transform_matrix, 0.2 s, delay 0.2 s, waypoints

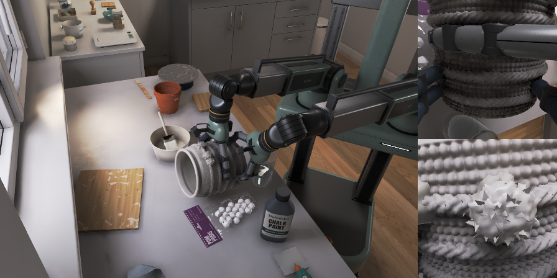R 576 -385 144, 17 0 -99, -61 -78 -11, 126, tips 0 -79 143, 12 83 141, -12 84 140. L 563 -319 170, -18 -60 -78, -57 -58 58, 95, tips 0 57 146, 12 -54 147, -12 -56 147. Camera 1303 -96 853, -72 -30 -62, -41 91 3
right matrix: 0.772 -0.612 0.171 0.576 -0.621 -0.784 -0.001 -0.385 0.134 -0.106 -0.985 0.144; gripper: 0.126; thumb: 0.000 -0.079 0.143; index: 0.012 0.083 0.141; middle: -0.012 0.084 0.140
left matrix: 0.800 -0.574 -0.176 0.563 -0.549 -0.582 -0.599 -0.319 0.241 0.576 -0.781 0.170; gripper: 0.095; thumb: 0.000 0.057 0.146; index: 0.012 -0.054 0.147; middle: -0.012 -0.056 0.147

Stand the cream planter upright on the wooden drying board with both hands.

right matrix: 0.720 -0.508 0.473 0.611 -0.530 -0.842 -0.099 -0.444 0.449 -0.179 -0.875 0.174; thumb: 0.000 -0.055 0.150; index: 0.012 0.062 0.149; middle: -0.012 0.064 0.148
left matrix: 0.713 -0.693 0.103 0.586 -0.449 -0.565 -0.692 -0.378 0.538 0.447 -0.714 0.182; gripper: 0.080; thumb: 0.000 0.053 0.147; index: 0.012 -0.049 0.148; middle: -0.012 -0.051 0.148
